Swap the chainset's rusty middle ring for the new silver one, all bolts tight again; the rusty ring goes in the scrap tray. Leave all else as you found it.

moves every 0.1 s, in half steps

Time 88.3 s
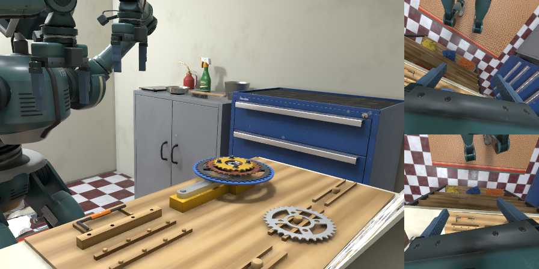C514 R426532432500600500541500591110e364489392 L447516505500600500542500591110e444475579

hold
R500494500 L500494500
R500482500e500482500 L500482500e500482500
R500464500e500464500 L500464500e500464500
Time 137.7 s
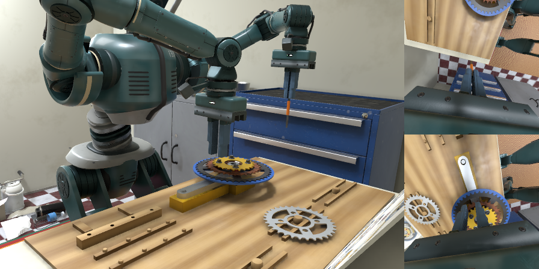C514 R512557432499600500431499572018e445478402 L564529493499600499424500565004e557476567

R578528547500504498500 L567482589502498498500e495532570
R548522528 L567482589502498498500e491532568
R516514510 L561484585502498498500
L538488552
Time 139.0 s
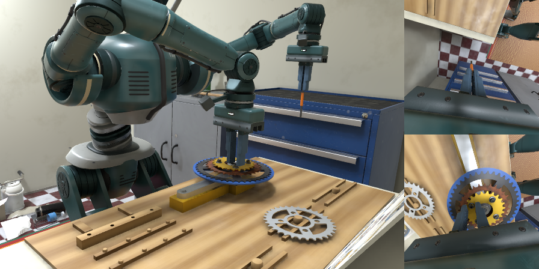C514 R521563437500600500432500573018e457482407 L578525512500600500424500565004e555484582

R502508500
hold
hold
hold
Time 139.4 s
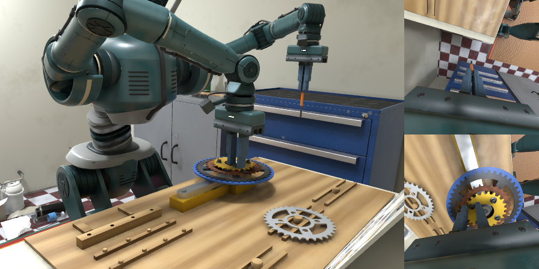C514 R521564437500600500432500573018e457483407 L578525512500600500424500565004e555484582

R500500500500450500489
R500500500500400500500
R500500500500378500500
R500500498498376500500
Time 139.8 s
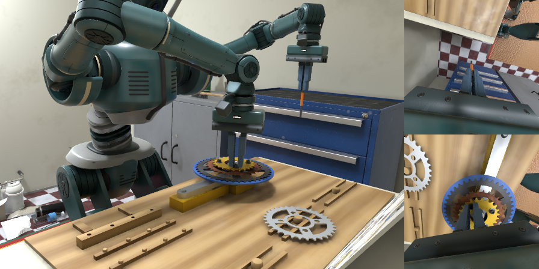C514 R521564437500600500401500514009e457486405 L578525512500600500424500565004e555484582

R502500498498376500500
R502500500500376500497
R502500500500376500500e500516494
R502500500500376500500
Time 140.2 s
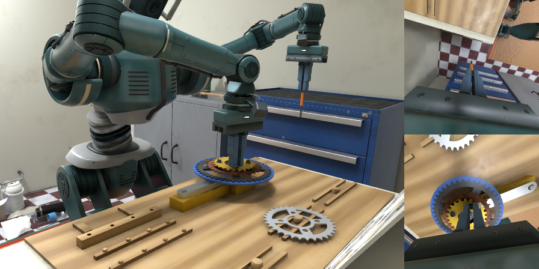C514 R521564437500600500427500432009e457491402 L578525512500600500424500565004e555484582

R502500500498376500500 L502500502
R502500500500378500500
R502500500500376500500
R502500500500376500500e500512496 L500500500
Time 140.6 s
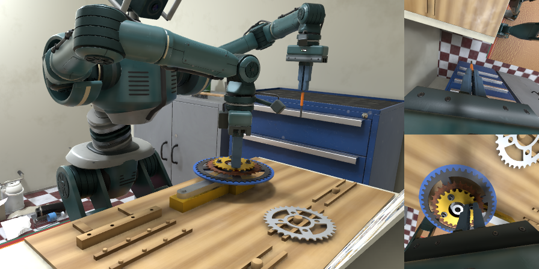C514 R521564437499600500507500400009e457495401 L578525512500600500424500565004e555484583

R502500500500376498500
R502500500500376500500
R502500502500376500500
R502500502500376500500
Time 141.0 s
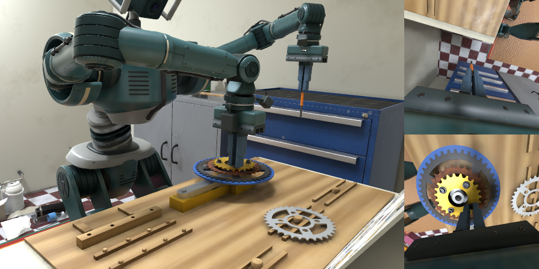C514 R521564437500600499583500444009e457498400 L578525512500600500424500565004e555484583

R502500502502376500500e498512496
R502500502502376500500
R502500502500376500500
R500500502500376500500
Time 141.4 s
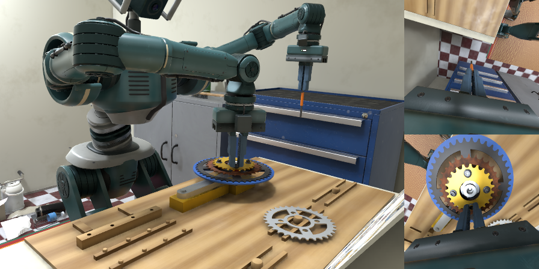C514 R521564437500600500596500529009e457501400 L578525512500600500424500565004e555484583

R500500502500378500500e502506500
R500500502500376500500
R500500502500374500500
R500500502500376502500
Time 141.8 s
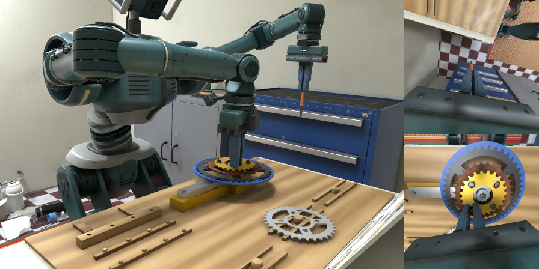C514 R521564437500600500537500593009e456503399 L578525512500600500424500565004e555484583

R500500502500376502500
R500500502500384500500e500502500
R500500500500426500500
R500500500500470500500
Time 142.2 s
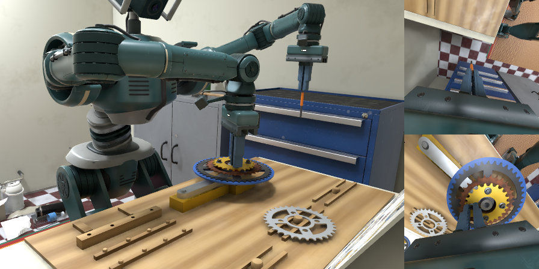C514 R521564437500600500473500596009e457504399 L578525512500600500424500565004e555484583

hold
hold
R500500500500508500506
R500500500500520500500
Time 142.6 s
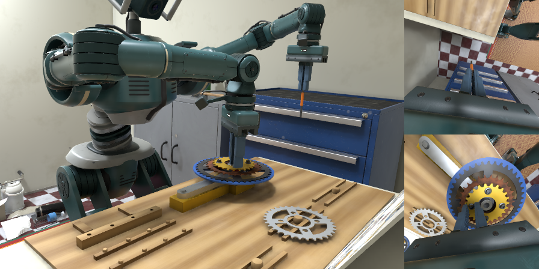C514 R521564437500600500475500597015e457504399 L578525512500600500424500565004e555484583

R500500500500558500500
R500500500500598500500
R500500500500618500500
R500500500500622500500
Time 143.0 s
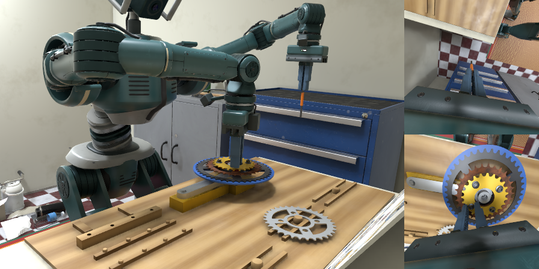C514 R521564437500600500543500590015e457503399 L578525512500600500424500565004e555484583

R500500500500622500500
R500500500500622498500e500488502
R500500500500622498500
R500500500502624498500
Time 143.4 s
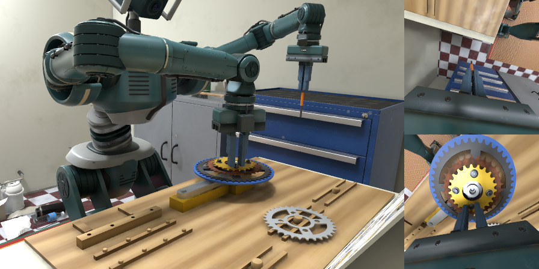C514 R521564437500600500597500525015e457501400 L578525512500600500424500565004e555484583

R500500500502624500500e498486502
R500500500500624500500
R500500500500622500500
R500500500500622500500
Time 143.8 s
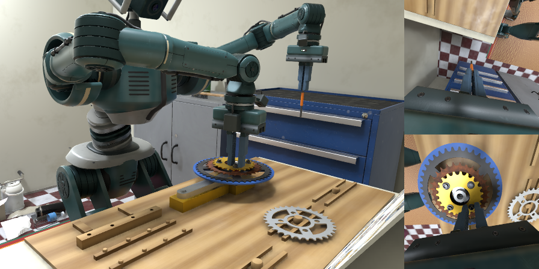C514 R521564437500600500580500440015e457498400 L578525512500600500424500565004e555484583

R500500500500622500500
R500498500500622498500e500484504
R500500500500622498500
R500500500500624500500
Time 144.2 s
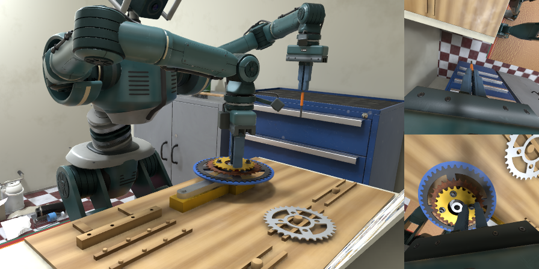C514 R521564437500600500505500400015e457496401 L578525512500600500424500565004e555484583

R500500500502624500500e502480508
R500500500500622500500
R500500500500622500500
R500500500500622500500
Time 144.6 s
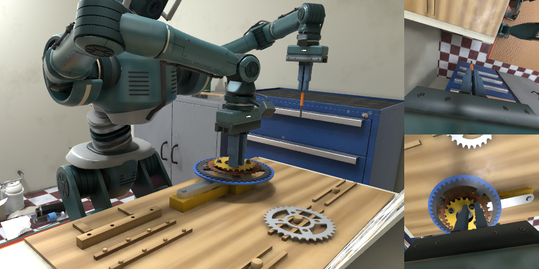C514 R521564437500600500425500434015e457492402 L578525512500600500424500565004e555484583

R500500500500622500500
R500498500500622498500
R500500500500622498500e500474510
R500500500500622500500
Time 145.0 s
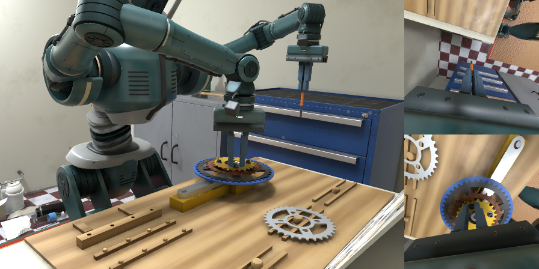C514 R521564437500600500400500504015e457488404 L578525512500600500424500565004e555484583

R500500500502622500500
R500500500500614500500
R500500500500574500500
R500498500500530500500
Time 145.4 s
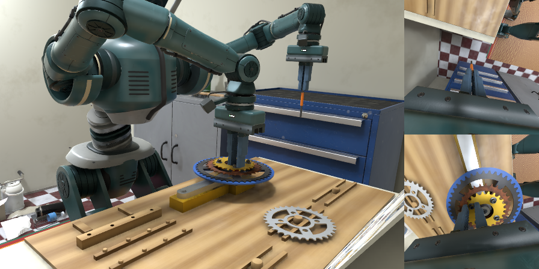C514 R521564437500600500431500573015e457483406 L578525512500600500424500565004e555484583

R500500500
hold
R500500500500490500493
R500500500500450500500
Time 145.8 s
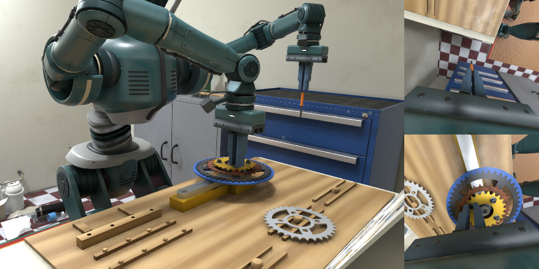C514 R521564437500600500428500569009e457483406 L578525512500600500424500565004e555484583

R500500500500404500500
R500500498500382500500
R500500498500376500500
R500500498498376500497e500516494
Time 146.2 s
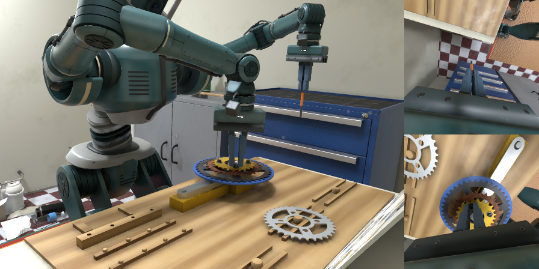C514 R521564437500600500400500492009e457488404 L578525512500600500424500565004e555484583

R500500500498376500500
R502500500500376500500
R502500500500376500500
R502500500500376500500
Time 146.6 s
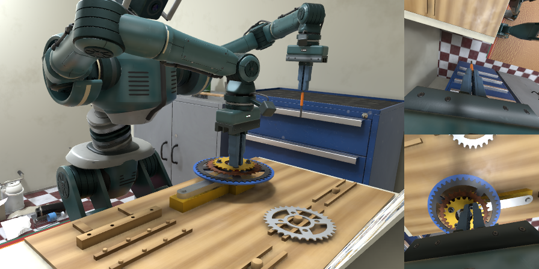C514 R521564437500600500444500417008e457492402 L578525512500600500424500565004e555484583

R502500500500376500500
R502500500500376500500e500512496
R502500500500376500500
R502500500500376500500
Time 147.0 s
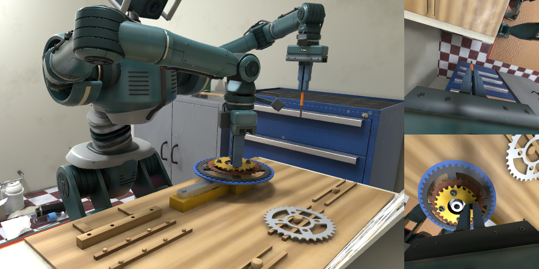C514 R521563437499600500529500404008e457495401 L578525512500600500424500565004e555484583

R502500500500376500500
R502500500500376498500
R500500502500376500500e498510496
R500500502500378500500
